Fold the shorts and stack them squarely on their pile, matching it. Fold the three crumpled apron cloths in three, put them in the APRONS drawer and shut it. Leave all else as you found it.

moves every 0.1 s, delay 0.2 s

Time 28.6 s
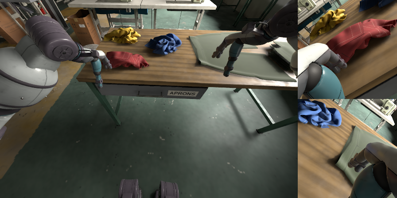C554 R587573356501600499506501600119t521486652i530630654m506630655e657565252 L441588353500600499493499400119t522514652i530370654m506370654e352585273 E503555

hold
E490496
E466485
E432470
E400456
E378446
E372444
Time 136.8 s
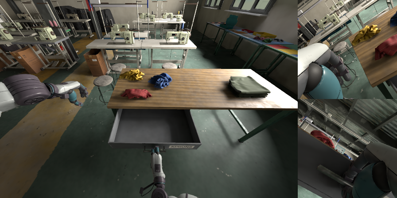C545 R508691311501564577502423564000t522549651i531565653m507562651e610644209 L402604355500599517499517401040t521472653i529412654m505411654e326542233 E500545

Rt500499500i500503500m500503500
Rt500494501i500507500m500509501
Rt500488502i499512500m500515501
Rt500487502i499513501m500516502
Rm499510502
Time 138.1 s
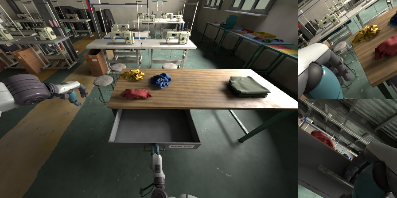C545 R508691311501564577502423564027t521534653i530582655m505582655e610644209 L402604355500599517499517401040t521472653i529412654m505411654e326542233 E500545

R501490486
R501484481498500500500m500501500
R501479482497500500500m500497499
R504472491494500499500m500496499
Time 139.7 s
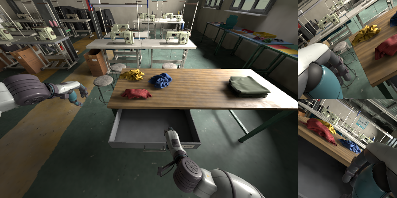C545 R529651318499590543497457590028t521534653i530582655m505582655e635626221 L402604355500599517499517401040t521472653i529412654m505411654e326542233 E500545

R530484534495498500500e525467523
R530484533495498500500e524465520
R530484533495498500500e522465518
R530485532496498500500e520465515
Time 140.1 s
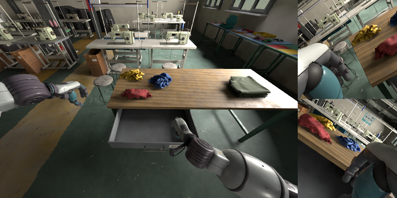C545 R541645331498593536494464593028t521534653i530582655m505582655e645613231 L402603355500599517499517401040t521472653i529412654m505411654e326542233 E500545

R530485530496497500500
R530484529497496500500
R530485529498496500500
R530486529499495500500
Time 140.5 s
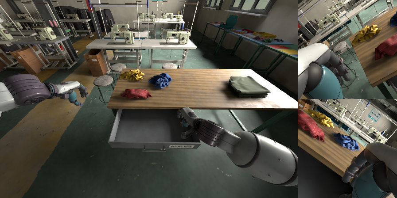C545 R554639344497595530490470595028t521534653i530582655m505582655e654599237 L402604355500599517499517401040t521472653i529412654m505411654e326542233 E500545

R531486528499495500500
R531487528499495500500
R531487528499495500500
R529488527499495500500
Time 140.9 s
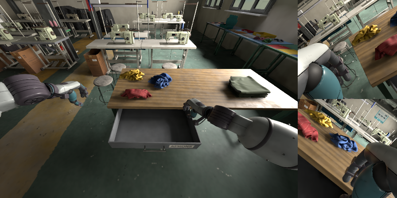C545 R566633355496596527483472595028t521534653i530582655m505582655e660586239 L402604355500599517499517401040t521472653i529412654m505411654e326542233 E500545

R526489524499496500500
R521492520499497501500
R517494515499497501500
R511496510
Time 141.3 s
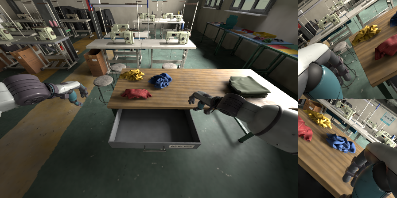C545 R577628366494597525477474594028t521534653i530582655m505582655e663577241 L402604355500599517499517401040t521472653i529412654m505411654e326542233 E500545

R505498504
hold
hold
hold
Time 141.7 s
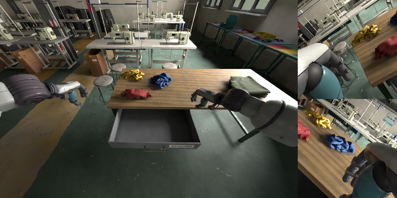C545 R581627369493597524475475593028t521534653i530582655m505582655e664574241 L402604355500599517499517401040t521472653i529412654m505411654e326542233 E500545

B501499500
B503496500
B507492501
B511487501
B514483501
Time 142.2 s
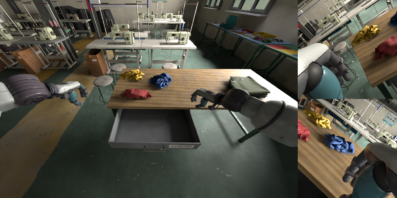C545 R581627369493597525475474593028t521534653i530582655m505582655e664574242 L402604355501599517499517401040t521472653i529412654m505411654e327542233 E500545

B518479501
R501501501500500500500 B521475502
B524471502
B526468502
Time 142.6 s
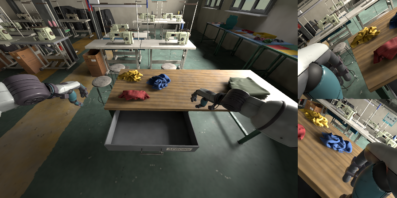C545 R581627369493597525475475593028t521534653i530582655m505582655e664574241 L402604355501599517499517401040t521472653i529412654m505411654e326542233 E500545

B529466502
B531464502
B532462503
B533461503
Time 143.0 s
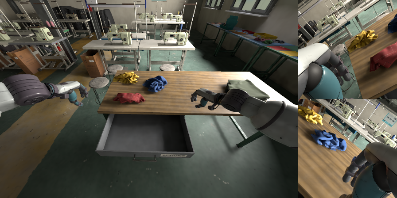C545 R581627369494597525475474593028t521534653i530582655m505582655e664574242 L402604355500599517499517401040t521472653i529412654m505411654e326542233 E500545

B534461503
B534460502
B533460502
B533461503
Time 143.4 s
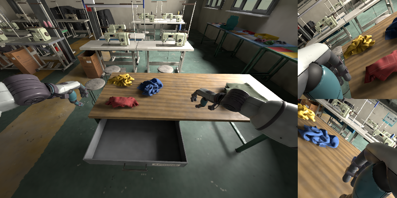C545 R581627369494597525475474593028t521534653i530582655m505582655e664574241 L402604355500599517499517401040t521472653i529412654m505411654e326542233 E500545

B532462503
B530464503
B528466502
B526469502
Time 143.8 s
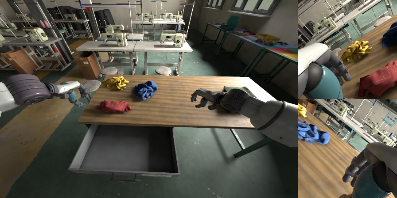C545 R581627369493597525475474593028t521534653i530582655m505582655e663574241 L402603355500599517499517401040t521472653i529412654m505411654e326542233 E500545

B524472502
B521476502
B518479501
B514483501
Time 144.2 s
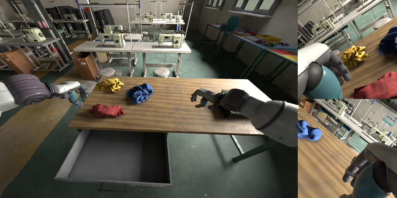C545 R581627369493597525475475593028t521534653i530582655m505582655e663574241 L402604355500599517499517401040t521472653i529412654m505411654e326542233 E500545

B510488501
B506492501
hold
hold
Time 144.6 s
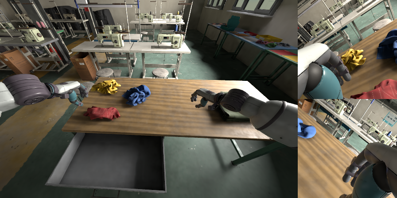C545 R581627369493597524475475593028t521534653i530582655m505582655e663574241 L402604355500599517499517401040t521472653i529412654m505411654e326542232 E500545

hold
L502501507500503500500t500497500i500502500m500503500
L506502516499507500500t500495500i500504500m500505500
L510504526498511501500
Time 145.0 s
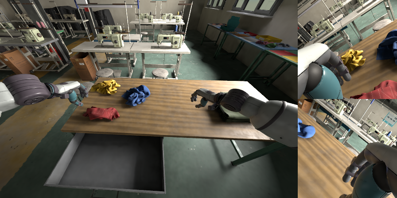C545 R581627369493597525475474593028t521534653i530582655m505582655e664574241 L402604355500599517499517401040t521472653i529412654m505411654e326542233 E500545

L512506531498513501500t500496500i500504500m500504500
L514509536498515501500i500501500m500501500
L515511538498517501500t501490498i500506499m500503499
L516513539498518501500t500499500i500501500m500501500
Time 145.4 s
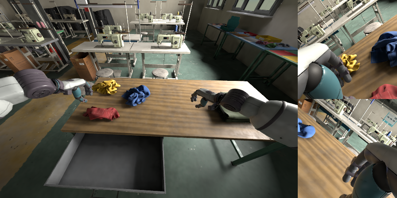C545 R581627369494597525475475593028t521534653i530582655m505582655e664574241 L406605364502599515485515402031t521467653i529416654m506416654e328546242 E500545

L517515538498518501500t500496499i500502500m500502500
L517517538498518501500t499505501i500499501m500499501e515511541
L517518537499518501500
L517519537499518501500
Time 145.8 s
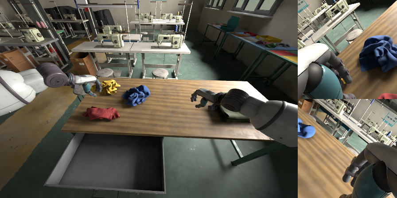C545 R581627369494597525475475593028t521534653i530582655m505582655e664574241 L412611380503599511461511408024t522463653i529419654m506418654e333553258 E500545

L518521535498518501500
L518522535498518501500
L518522535498518501500
L519523534498517501500
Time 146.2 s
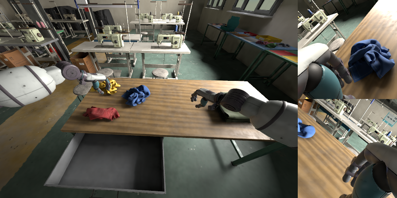C545 R581627369494597525475475593028t521534653i530582655m505582655e664574241 L420619395504600507439508421028t521466653i529418655m506418655e341558276 E500545

L519523533499517501500
L519527532499517502500e538516540
L519530532499516502500e541515540
L521533532499515502500e546516539
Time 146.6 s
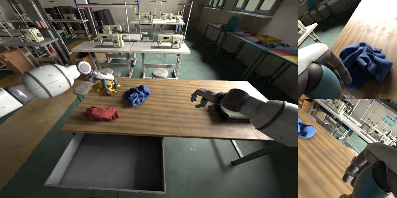C545 R581627369494597525475475593028t521534653i530582655m505582655e664574241 L428630410504600503419505441028t521466653i529418655m506418655e359567297 E500545

L521537530500515502500e549518538
L519534527500514503500
L516531523500512503500
L513524518500510502500
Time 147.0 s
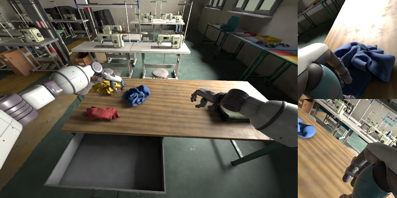C545 R581627369494597525475475593028t521534653i530582655m505582655e664574241 L436642421503600501409503458028t521466653i529418655m506418655e374573309 E500545

L510518512500507501500
L505509506
L501503502501501501500
hold
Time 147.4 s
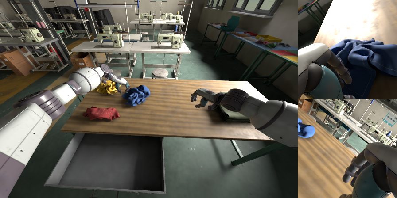C545 R581627369494597525475475593028t521534653i530582655m505582655e664574241 L442654429501600499404501472028t521466653i529418655m506418655e393577320 E500545

hold
L500501500
L498506502
L496510504
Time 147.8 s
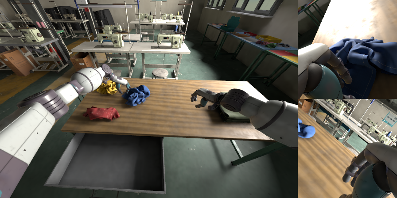C545 R581627369494597525475474593028t521534653i530582655m505582655e664574241 L442654429500600500404501473028t521466653i529418655m506418655e393577320 E500545

L495513505499500501500
L495512505
L497513503
L498513501
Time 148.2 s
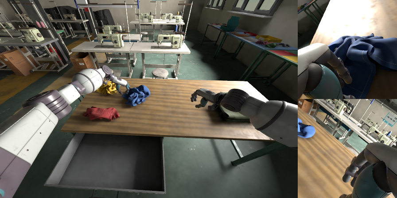C545 R581627369494597525475475593028t521534653i530582655m505582655e664574241 L440658430500600500404500473028t521466653i529418655m506418655e396579321 E500545

L499509501
L500505501
L501503500
L501504499
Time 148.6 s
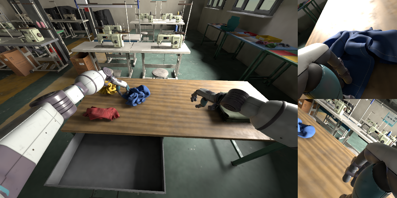C545 R581627369494597525475475593028t521534653i530582655m505582655e664574241 L439663431500600499404499473028t521466653i529418655m506418655e400580322 E500545

L500504500
L500504500
L499504500
Li501499500
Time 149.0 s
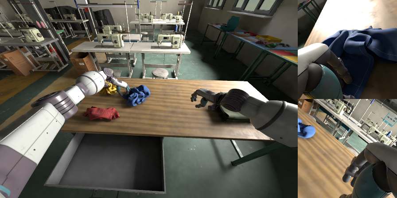C545 R581627369493597525475474593028t521534653i530582655m505582655e664574241 L439664431500600500404499473028t521466653i529418655m506418655e401581323 E500545

L499504500
hold
Li500498500
hold
Lm501499500
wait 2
Lt500496500i500502500m500503500
Lt500495500i500503500m499504500
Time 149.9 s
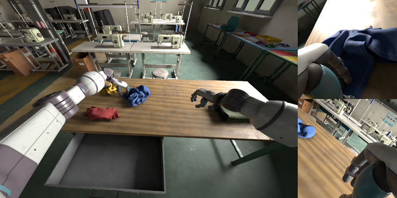C545 R581627369493597525475474593028t521534653i530582655m505582655e664574242 L439664432500600500404499473028t521466653i530418654m506418654e401581323 E500545

Lm499505500
Lt500495500i500504500m500505500
Lt500495500i500504500m500505500
Lt500494499i500504500m500505500
Lt500493499i500504500m500505500
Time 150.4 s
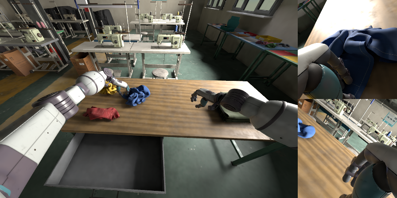C545 R581627369493597525475474593028t521534653i530582655m505582655e664574242 L439664432499600500404499473021t521463654i530421654m506423654e401581323 E500545

Li500504500m500505500
Lt500496500i500504500m500505500
Lt500497500i500504500m500505500
Lt500496500i500504500m500505500
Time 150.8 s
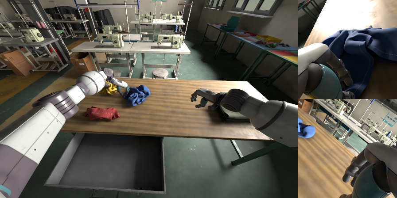C545 R581627369493597525475474593028t521534653i530582655m505582655e664574242 L440664432499600500404499473009t521457653i530426654m506429654e401581323 E500545

Lt500496500i500504500m500505500
L499505499t500495500i500505500m500505500
Lt500495500i500505500m500505500
Lt500494500i500505500
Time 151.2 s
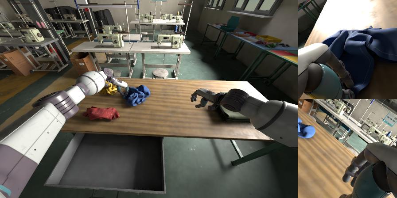C545 R581627369493597525475474593028t521534653i530582655m505582655e664574242 L439664432499600500404499473001t521454653i530430655m506435654e401581323 E500545

L499504500t500498499i500506499m500501499
Lt500495499i500505499m500502499
Lt502481494i499511496m501507497
Lt503468488i499519492m501511495
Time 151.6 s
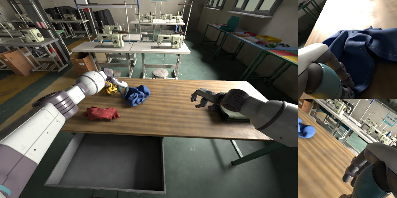C544 R581627369493597525475474593028t521534653i530582655m505582655e664574242 L439664432499600500404499473000t521454655i530434655m505437655e401581323 E500545

Lt505458480i498526487m502515492
hold
Li495524488m503513493
Lt506463482
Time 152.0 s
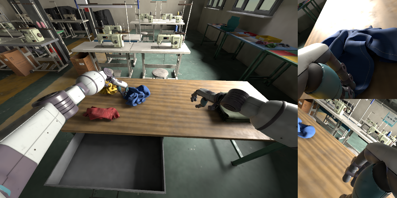C545 R581627369493597525475474593028t521534653i530582655m505582655e664574242 L439664432499600500404499473000t522451654i533436655m504439655e401581323 E500545

L499505500
hold
hold
hold
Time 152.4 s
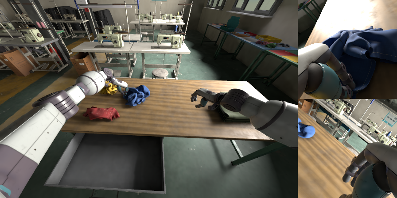C545 R581627369493597525475474593028t521534653i530582655m505582655e664574242 L439664432499600500404499473000t519447653i532437655m503439655e401581323 E500545

hold
hold
L499504499
hold
hold
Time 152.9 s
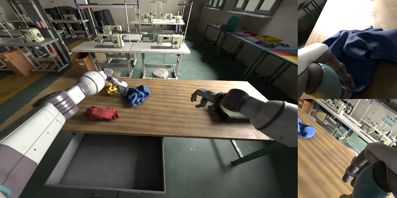C545 R581627369493597525475474593028t521534653i530582655m505582655e664574242 L440664432499600500404500473000t519447652i532437655m503439655e401581323 E500545

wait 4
L499494500
L499485499500499500500
L499473498
L500465496500499499500
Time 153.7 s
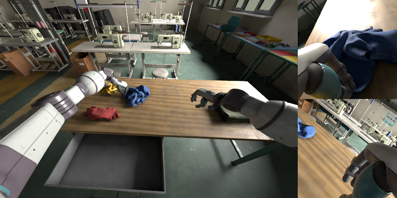C545 R581627369493597525475475593028t521534653i530582655m505582655e664574241 L439662431499600500404499473000t519447652i532437655m503439655e400581322 E500545

L500457494500497497500
L501455492501495496500e467485486
L502455488502494494500e462486482
L503455485503493493500t507465483e462489478
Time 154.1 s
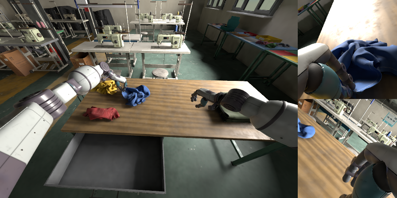C545 R581627369493597525475474593028t521534653i530582655m505582655e664574241 L440647430501600501405502470000t519447652i532437655m503439655e391577320 E500545

L505456482503493492500e463492476
L507454481503493492500e466490476
L508456480502493492500e469491477
L507455482503492492500e471489478
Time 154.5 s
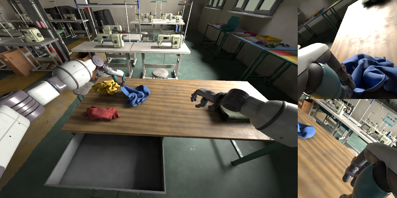C545 R581627369493597525475474593028t521534653i530582655m505582655e664574241 L442628424510599506409511461000t519447652i532438654m503439655e375571311 E500545

L508457483503492492500
L508455484504491493500
L509455485504491493500i497522489
L510455485505491493500e480487482
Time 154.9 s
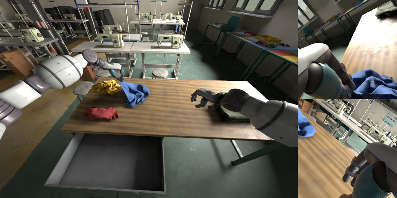C545 R581627369493597525475474593028t521534653i530582655m505582655e664574241 L445609417519598511415522452000t518447652i532438654m503439655e363567302 E500545

L512456486505491493500e482485484
L510458487505491493500e484485485
L511461489504492493500
L510465490504493494500
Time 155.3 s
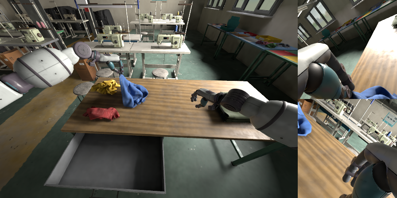C545 R581627369493597525475474593028t521534653i530582655m505582655e664574242 L450589411525594521425533443000t517447652i530437654m503438655e355561295 E500545

L508473492503495496500i499523488
L506481494502496497500
L503489497
hold
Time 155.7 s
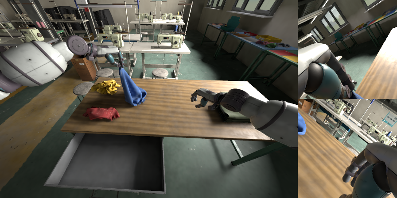C545 R581627369493597525475474593028t521534653i530582655m505582655e664574241 L454576408530591528433541438000t517446652i530437654m503438656e350557291 E500545

hold
hold
hold
hold
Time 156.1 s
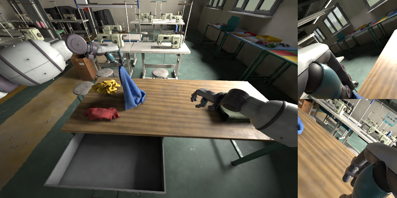C545 R581627369493597525475474593028t521534653i530582655m505582655e664574241 L454574407531591529434542438000t517446652i530437654m503438656e350556290 E500545

hold
hold
hold
hold
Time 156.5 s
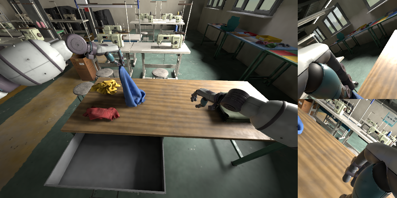C545 R581627369493597525475474593028t521534653i530582655m505582655e664574241 L454574407531591529434542438000t517446652i530437654m503438656e350556290 E500545

hold
hold
hold
hold
